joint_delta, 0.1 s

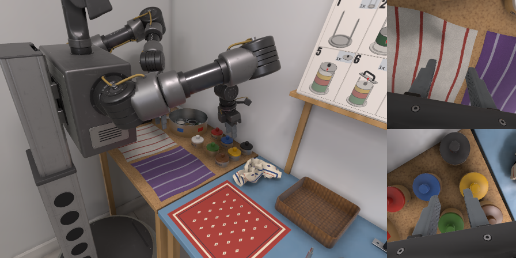R joints 113 28 -122 112 -65 -4 6, 546 -237 909, 25 -7 -97, -26 -96 0, 36. L joints 115 -8 -108 128 -61 4 44, 332 0 909, 8 0 -100, 0 -100 0, 46. Torso joints 677. Base. Camera -152 -805 1418, 56 66 -49, 78 -62 5

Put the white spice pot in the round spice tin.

R503500501509498498508500 L502498502508499497509500 B492500507
